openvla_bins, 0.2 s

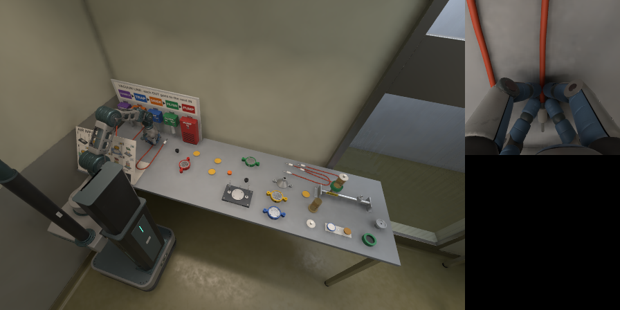R -604 -99 1600, -7 63 77, -47 -71 53, 16, tips 0 -16 158, 15 0 159, 0 19 157, -18 0 157. Base. Camera 1183, 6 -66 -75

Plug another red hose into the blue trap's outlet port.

128 128 128 128 128 128 0 128 139 122 115 128 118 128 112 119 143 128 119 128 128 128
